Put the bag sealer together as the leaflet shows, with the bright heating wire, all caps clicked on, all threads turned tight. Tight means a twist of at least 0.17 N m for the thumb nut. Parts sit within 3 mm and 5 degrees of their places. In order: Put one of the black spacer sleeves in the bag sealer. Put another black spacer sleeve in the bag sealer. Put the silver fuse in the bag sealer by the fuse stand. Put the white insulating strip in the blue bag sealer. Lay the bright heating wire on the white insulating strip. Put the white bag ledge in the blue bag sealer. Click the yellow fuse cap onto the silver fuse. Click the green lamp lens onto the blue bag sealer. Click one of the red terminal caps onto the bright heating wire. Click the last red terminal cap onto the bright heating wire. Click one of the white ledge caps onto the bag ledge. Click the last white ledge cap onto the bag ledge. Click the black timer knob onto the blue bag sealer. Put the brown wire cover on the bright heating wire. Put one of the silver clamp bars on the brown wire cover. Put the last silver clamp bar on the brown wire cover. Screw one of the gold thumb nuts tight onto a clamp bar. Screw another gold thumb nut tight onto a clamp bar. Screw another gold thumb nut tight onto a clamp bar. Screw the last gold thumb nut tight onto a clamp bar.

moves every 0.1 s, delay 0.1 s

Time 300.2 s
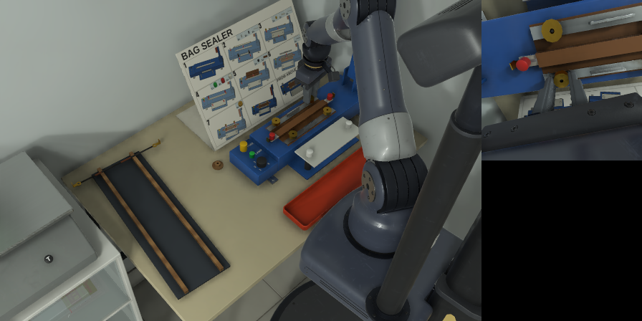C550 R550778543501600500429501429023e562658485

R500500498500501500504
hold
hold
hold
R500500498500517500500
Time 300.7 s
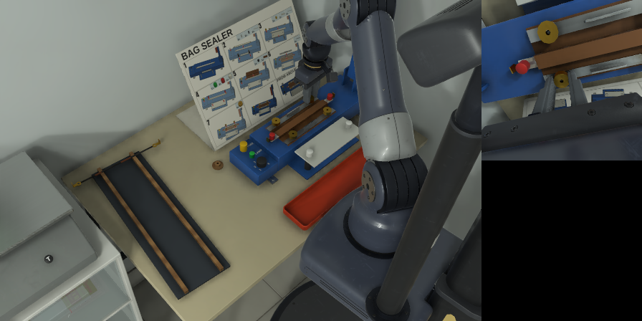C550 R550778543501600500429501430022e562658485

R500500498500532500500
R500500498499525500500
R499499498499510500504
R499499499
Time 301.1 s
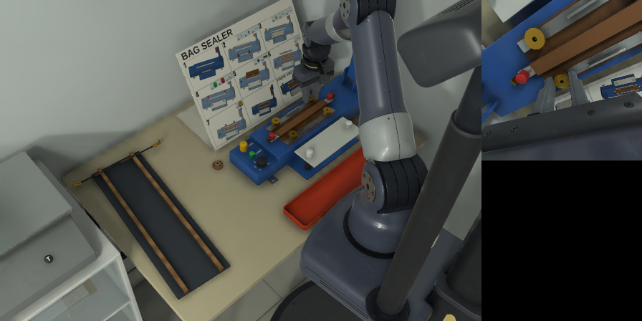C550 R550778543501600500411501454024e562658485

hold
hold
hold
R499499499500500501510
R499499499500500501507
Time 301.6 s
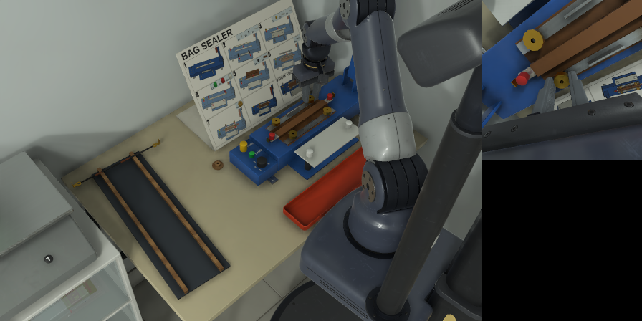C550 R550778543501600499411501455028e562658485

hold
hold
R501494498
R502484496
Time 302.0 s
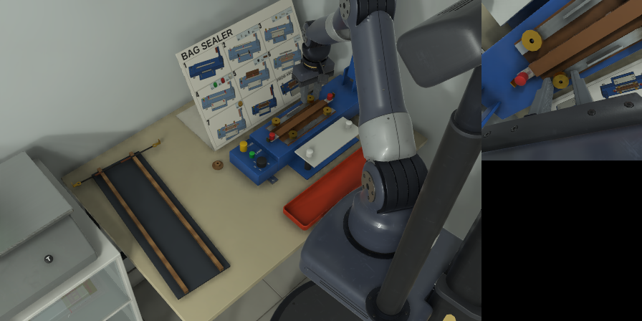C550 R550778543500600499411500455031e562658485

R503474490
R504467481
R506463474
R507464471
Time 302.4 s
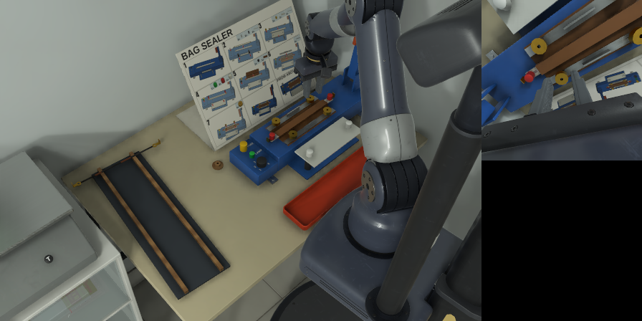C550 R551766537500600500411500455031e564648474

R507470473500500500529
R505476478
R504485485
R502493493
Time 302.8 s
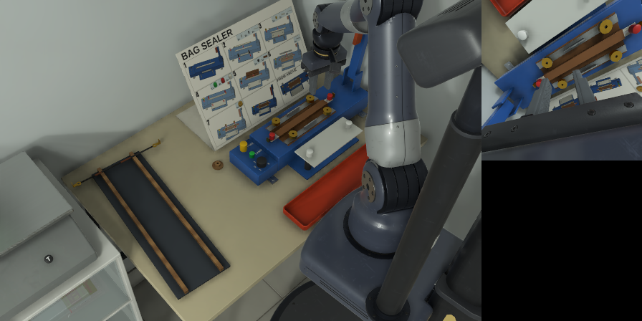C550 R553754526500600500411500455046e567640462

hold
hold
hold
hold
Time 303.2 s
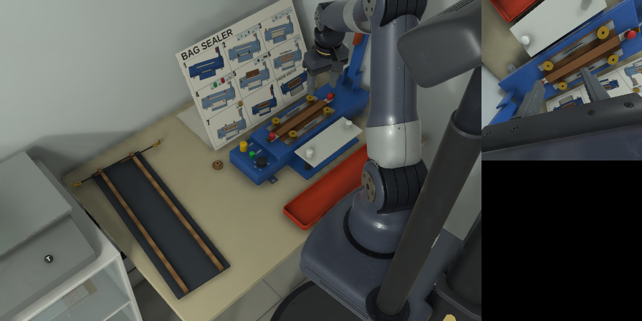C550 R554753526500600500411500455060e567640462

hold
hold
hold
hold
